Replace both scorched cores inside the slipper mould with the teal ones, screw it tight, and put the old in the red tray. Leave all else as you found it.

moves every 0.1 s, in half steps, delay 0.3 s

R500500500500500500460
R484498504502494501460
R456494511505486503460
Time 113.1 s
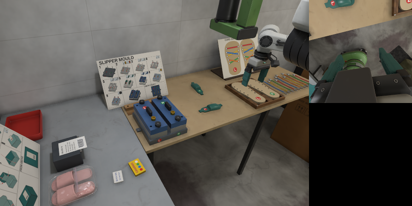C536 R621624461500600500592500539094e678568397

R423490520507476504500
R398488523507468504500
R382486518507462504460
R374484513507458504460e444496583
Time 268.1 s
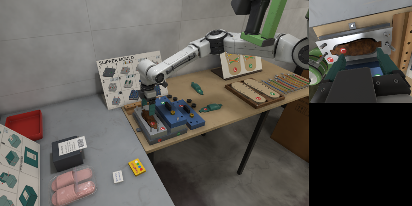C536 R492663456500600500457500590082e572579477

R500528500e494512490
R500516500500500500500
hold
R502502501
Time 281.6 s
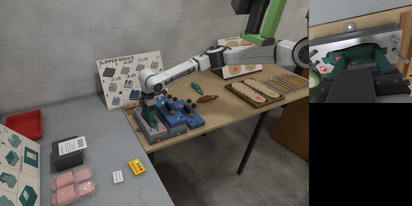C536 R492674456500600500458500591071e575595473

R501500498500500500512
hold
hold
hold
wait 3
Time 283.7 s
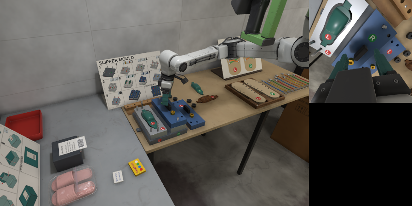C536 R520654467499600500531500595064e599592492

R590548532501570498500e596550494
R559556521499558497500
R531552511498542499500
R510532503500522500500
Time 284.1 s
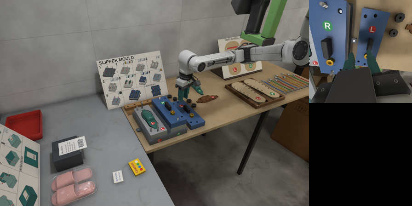C536 R540658475499600500572501569032e624600496

R504510500
hold
hold
R500516500
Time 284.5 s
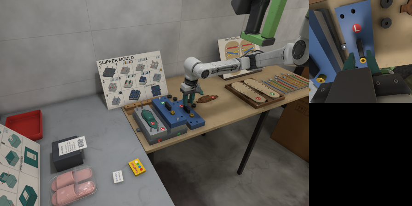C536 R549668478500600500591500542031e633609493

R499532502
R500540500
R500540500
R500536500e499508495
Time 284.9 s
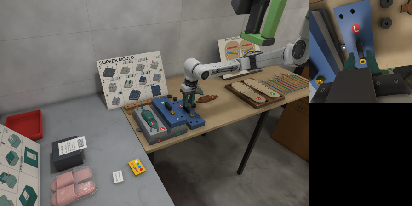C536 R549670478500600500591500542031e633609492

R500530500
R500516500
hold
hold
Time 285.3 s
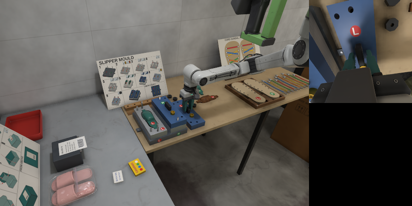C536 R549678478500600500591500543031e633613490

R500498500500500500476
hold
hold
hold
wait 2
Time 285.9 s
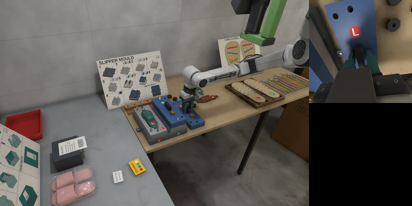C536 R549680478500600500590500543031e633613490

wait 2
R500470500
R498438499
R489400498e488458523
R482374492e477450526
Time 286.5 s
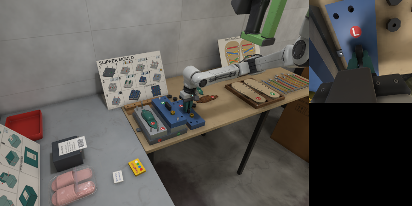C536 R549680478500600500590500543016e633613490

R466372487e459448522
R449388477e440452515
R427414466e418458505
R413436458e402446500
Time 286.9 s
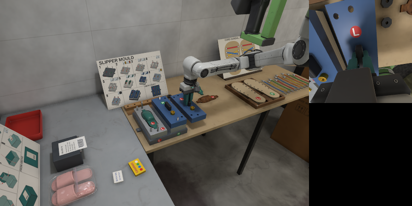C536 R547663477501600499591500542016e631607494

R403460452e395438493
R399478451e395456477
R398490449e395478461
R397492450e399484451
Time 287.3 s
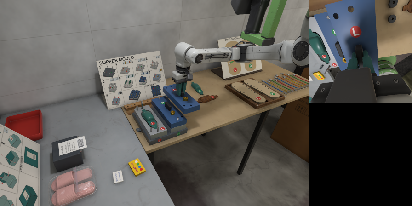C536 R533646470501600499591500542016e615597495

R397496450e403484445
R403502452e410486440
R428512464e435494450
R454516480e460502465
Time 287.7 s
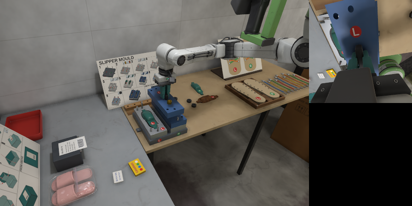C536 R511645460501600500591499542016e592591488

R481508493e481500484
Re495498497
R499488502
hold
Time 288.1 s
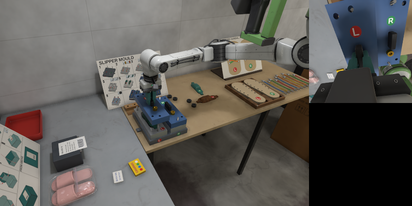C536 R495650453500600500590500543016e577590477

R500490500
hold
hold
hold
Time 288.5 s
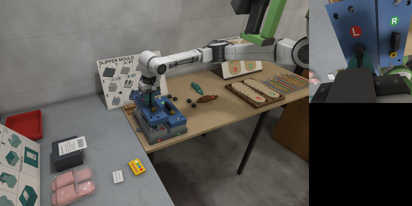C536 R494650452500600500590500543016e577591477

R500494500
R500496500
R501500498
R501500498
R501502498
R500500500
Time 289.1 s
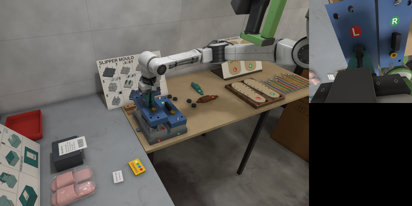C536 R494651452500600500591500543016e577591477

R500500500e498498499
R500500500e498500499
R502502501
R502502501e500502500
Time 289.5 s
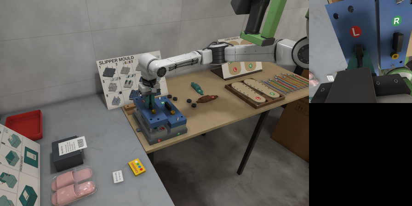C536 R494653452500600500590500543016e577593476

R500502500e498498499
R501502498e498500499
R501502498e498500499
R500500500e498500499
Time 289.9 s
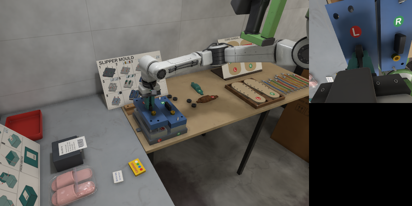C536 R494656452500600500590500543016e577594476

R500500500e498502499
R501500498e500502500
R503500499
R500500500
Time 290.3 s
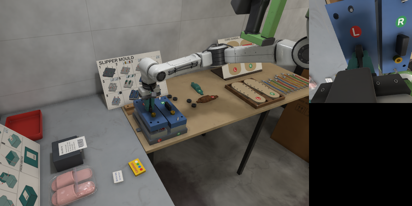C536 R494658452500600500590500543016e577594475

R500502500
R500502500
R502502501
R500500500
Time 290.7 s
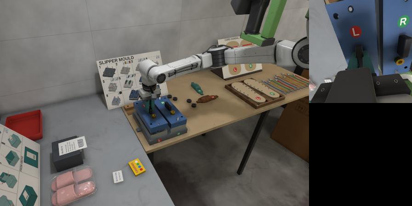C536 R494661452500600500590500543016e577596475

R501500498
R501502498500500500516
R501508498
hold
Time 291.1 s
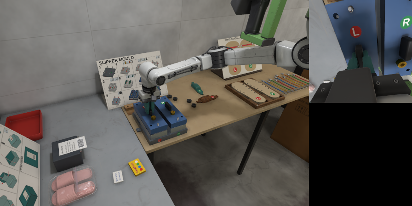C536 R494663452500600500590500543016e577597474

hold
R503506499
hold
hold
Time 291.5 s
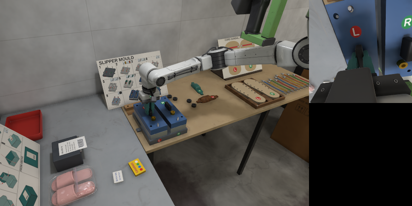C536 R494664452500600500590500543021e577598474

hold
R500478500e499484506
R502458501e497474512
R505452503
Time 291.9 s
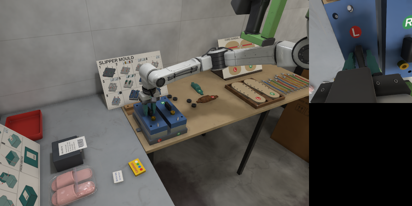C536 R494665452500600500590500543032e577598473

R515458506
R539468516
R566480530e559502549
R587492542e580508557
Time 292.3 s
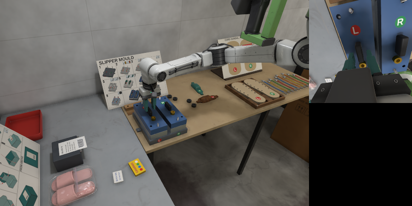C536 R495657453500600500590500543032e577594476

R593498543e588514552
R579510535e575516538
R555522525e552516522
R527532514e526516506
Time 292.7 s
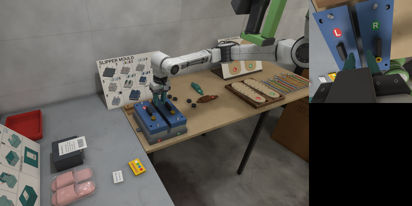C536 R510654460500600500590500543032e589594485

R509536505
R501536498
R500530500
R500518500
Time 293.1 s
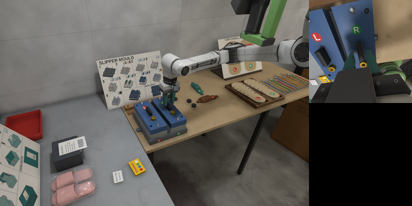C536 R519659464500600500590500543032e601598490

hold
hold
R500498500500500500476
hold
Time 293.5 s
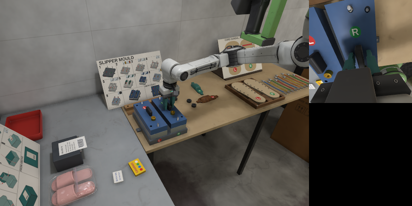C536 R520664464500600500590500543032e602601489

hold
hold
hold
hold
hold
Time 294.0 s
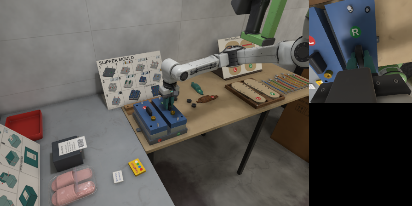C536 R519664464500600500590500543016e602601489

hold
R501478498
R501458498
R499438502e495466513
R499424502
R499424502
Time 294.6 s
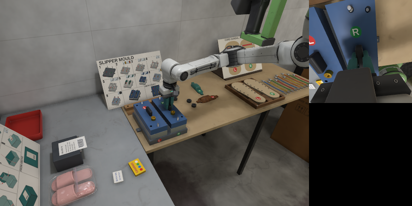C536 R520664464500600500590500543016e602601489

R504430500
R522438511
R544442524e542474527
R569458536e568484531
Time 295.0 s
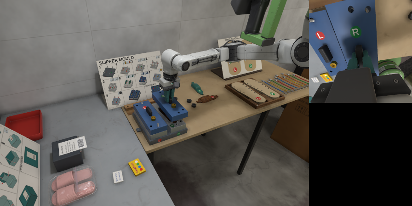C536 R520651464500600500590500543016e601595491

R583478540e585496529
R585508541e590512521
R576534536e584524511
R559562526e568534499
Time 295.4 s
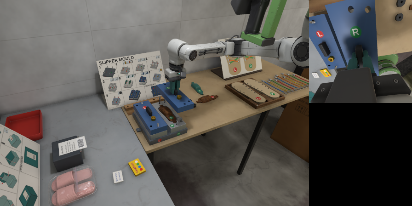C536 R529641468500600500590500543016e610591496

R541578517e550540490
R526588511e530542485
R517588507e519542483
R510574503e509534485
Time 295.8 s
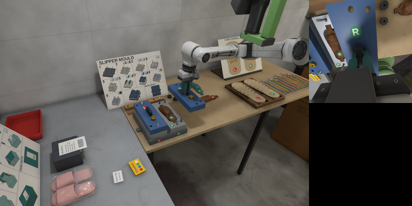C536 R544649476500600500590500543016e628596498

R504554500e503524488
R501526498e500512493
Re498502499
hold
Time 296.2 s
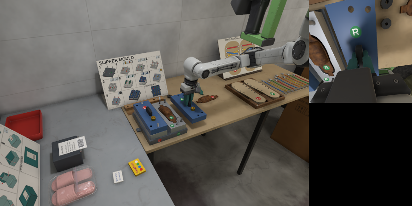C536 R549670478500600500590500543016e633606494

hold
hold
hold
hold
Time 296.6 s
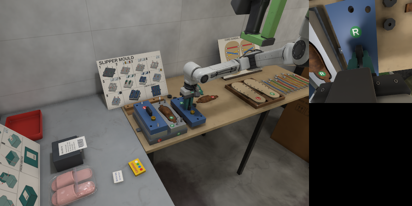C536 R549674478500600500590500543016e633608493

R499490497
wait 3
R500502500
R500512500
R500516500
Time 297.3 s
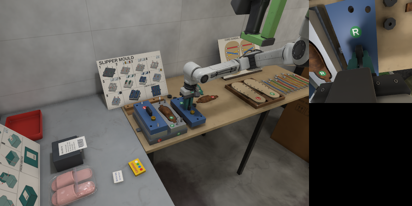C536 R549674478500600500590500543016e633608493

R500510500
R500504500e498500499
R500506500500500500516e499496502
R500504500
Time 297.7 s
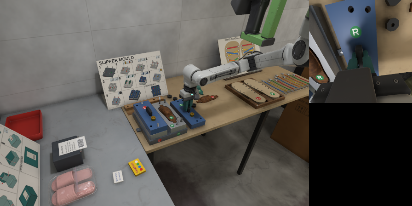C536 R548678478500600500590500543016e633610492

R502504501
hold
hold
hold
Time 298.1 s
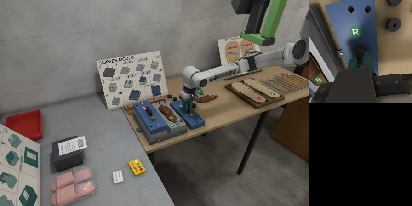C536 R548680478500600500590500543016e632610492

hold
R501500498
hold
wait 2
R501478498
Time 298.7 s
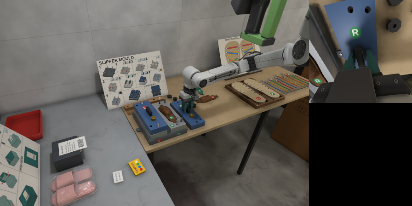C536 R548680478500600500590500543032e632610492

R500458500500496500500
R496444500500478500500
R489442496500454500540
R469442489500426500540e460438525
R447448483500408500540e434432521
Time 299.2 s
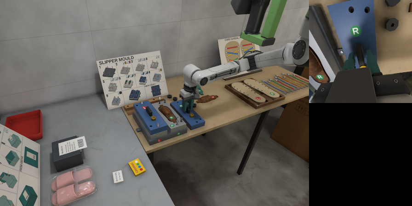C536 R549676478500600500590500544032e633608493

R428464476500400500540e416442508
R421482472500398500540e410456495
R417492472500398500538e409464485
R419496473500402500500e413470478
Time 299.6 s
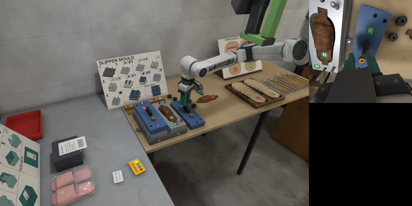C536 R542664476500600500558500582036e625596498

R430498477500416500500e427478478
R449500484500436500500e448486481
R473498491500464500500e474492489
Re490496497
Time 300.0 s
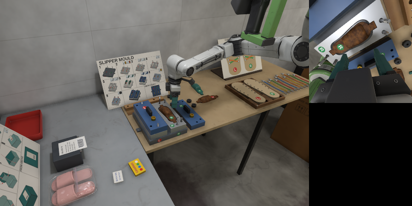C536 R524662470500600500487500599072e605588495

R500500500
hold
hold
hold
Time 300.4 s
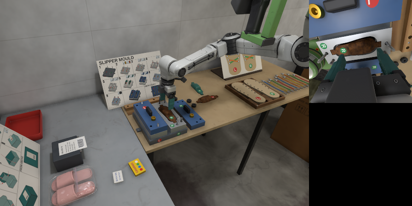C536 R517662468501600500457500590083e598586493

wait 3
R502516501
R502532501
R501540498
R500540500
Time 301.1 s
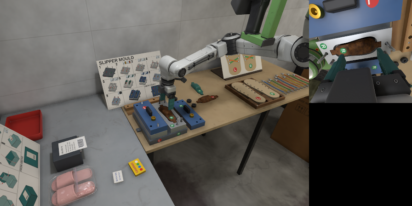C536 R517662468500600500458500591083e598586493

R500536500
R500528500e500510496
R500516500
hold
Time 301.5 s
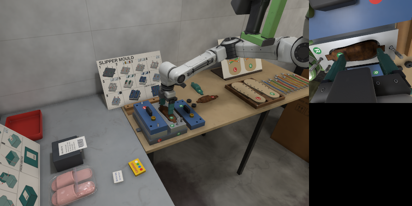C536 R518671468501600500458500591083e597591491

hold
R501500498499500502478
hold
hold
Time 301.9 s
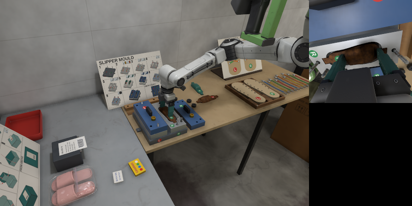C536 R518674468501600500458500591083e597592490

R500498500
hold
hold
hold
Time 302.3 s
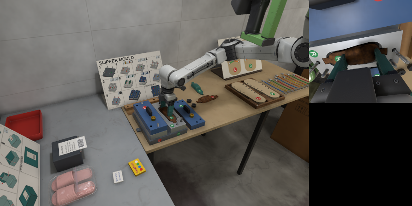C536 R518674468500600500458500591071e598593491

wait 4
R498496499
hold
R500498500
hold
R500494500
R500474500
R500454500
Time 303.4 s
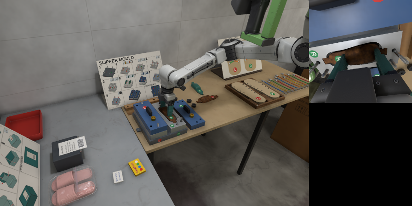C536 R517674468500600500458500591071e597593491

R502444501
R506444501500496500500e502466513
R531456511501482498500e524466521
R557472522500464500500e552472531
